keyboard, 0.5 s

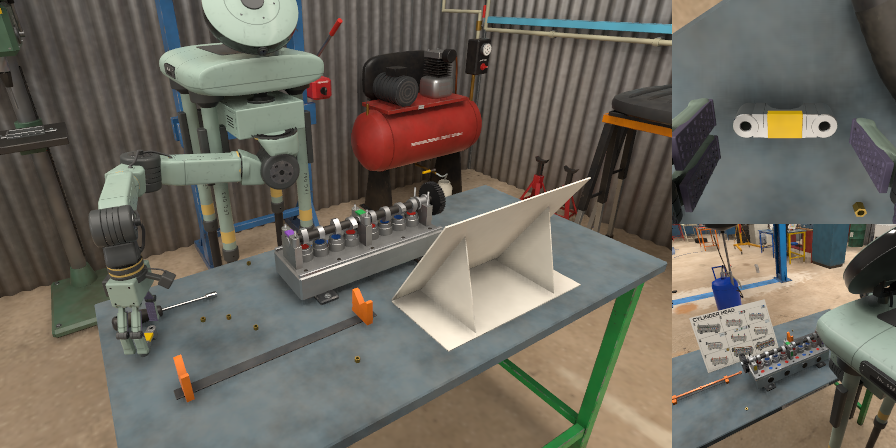R -411 614 712, 0 100 0, -2 0 100, 88. Base. Camera 652, -1 47 88, 100 3 0

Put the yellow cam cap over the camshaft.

> f11
